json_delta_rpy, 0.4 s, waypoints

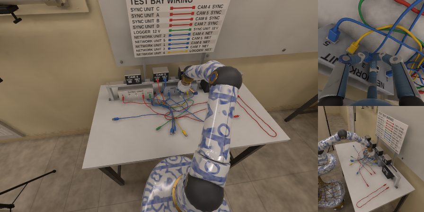R 677 -118 852, 32 -1 -95, -16 98 -6, 9, tips 0 -15 146, 9 8 143, -4 10 143. Base. Head -8 50. Camera 14 140 1525, 64 -9 -76, -14 -99 0

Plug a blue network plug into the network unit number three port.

{"arm": {"position": {"x": 7.5, "y": 1.4, "z": 0.0}, "rotation": {"roll": 0.1, "pitch": -0.5, "yaw": 0.2}, "grip": 0.07, "thumb": {"thumb_x": 0.0, "thumb_y": 24.6, "thumb_z": -14.7}, "index": {"index_x": -20.3, "index_y": -14.2, "index_z": -15.5}, "middle": {"middle_x": 17.1, "middle_y": -17.5, "middle_z": -16.1}}, "base": {"forward": 0.2, "left": 0.0, "turn_left": 0.0}}
